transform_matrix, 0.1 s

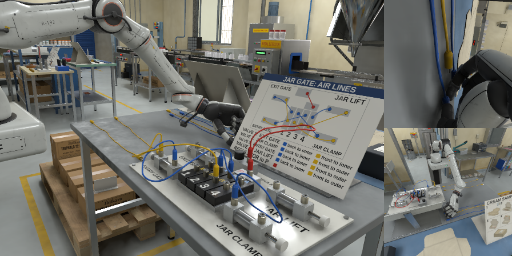R 835 -175 9, -8 -82 -57, 100 -10 0, 0, tips 24 52 154, 28 80 157, 9 61 99, -14 57 89, -30 57 79. Base. Camera -2 -849 390, 63 72 -29, 76 -65 2
matrix: 0.056 0.995 -0.078 0.835 0.568 -0.096 -0.817 -0.175 -0.821 0.002 -0.571 0.009; gripper: 0.000; thumb: 0.024 0.052 0.154; index: 0.028 0.080 0.157; middle: 0.009 0.061 0.099; ring: -0.014 0.057 0.089; little: -0.030 0.057 0.079
base: 0.000 0.000 0.000

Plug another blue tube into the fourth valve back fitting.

matrix: 0.050 0.995 -0.087 0.832 0.570 -0.100 -0.816 -0.174 -0.820 -0.009 -0.572 0.027; thumb: 0.027 0.073 0.143; index: 0.031 0.059 0.144; middle: 0.009 0.061 0.095; ring: -0.014 0.058 0.085; little: -0.029 0.057 0.076
